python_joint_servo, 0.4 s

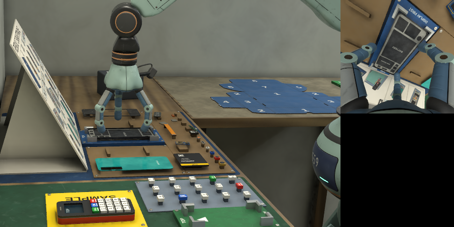R joints 4 39 84 -3 48 -99, 559 -56 42, 1 -5 -100, -12 99 -5, 100, tips 0 -58 146, 50 29 147, -51 29 147. Torso joints 274. Base. Camera 622 1274 435, -13 -96 -26, -99 12 6
arm.servo_j([0.076, 0.685, 1.467, -0.048, 0.842, -1.730])
arm.gripper.move(0.100)
arm.move_thumb(0.000, -0.058, 0.146)
arm.move_index(0.050, 0.029, 0.147)
arm.move_middle(-0.051, 0.029, 0.147)
torso.move(0.274)
base.move(0.000, 0.000, 0.000)

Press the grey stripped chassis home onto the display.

arm.servo_j([0.087, 0.691, 1.461, -0.193, 0.830, -1.643])
arm.move_thumb(0.000, -0.059, 0.147)
